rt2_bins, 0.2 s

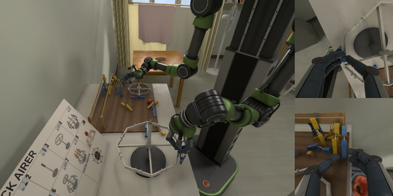R 322 -630 37, 78 -44 -44, -47 -88 4, 21, tips 0 -20 145, 12 18 146, -12 18 146. L 542 87 149, -5 4 -100, 45 -89 -5, 4, tips 0 12 145, 12 -7 145, -12 -11 147. Base. Camera 899 302 662, -53 -61 -58, -77 64 3

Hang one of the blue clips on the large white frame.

0 133 125 125 128 128 128 224 128 131 127 128 126 127 128 126 127 128 128 122 128 128 127 255 128 128 128 128 128 128 128 128 128 128 128 128
